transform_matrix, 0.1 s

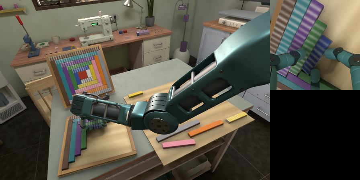R 571 203 47, 15 -8 -99, -89 43 -17, 41, tips 0 -28 152, 25 14 152, -26 15 152. Base. Camera 73 330 583, 64 -48 -60, -64 -76 -7
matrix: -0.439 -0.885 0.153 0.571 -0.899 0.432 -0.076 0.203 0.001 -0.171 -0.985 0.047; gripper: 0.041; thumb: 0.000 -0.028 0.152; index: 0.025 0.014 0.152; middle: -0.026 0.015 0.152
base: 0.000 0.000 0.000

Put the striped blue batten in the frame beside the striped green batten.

matrix: -0.493 -0.863 0.109 0.571 -0.870 0.489 -0.060 0.186 -0.002 -0.125 -0.992 0.054; gripper: 0.028; thumb: 0.000 -0.023 0.151; index: 0.019 0.011 0.149; middle: -0.019 0.011 0.150
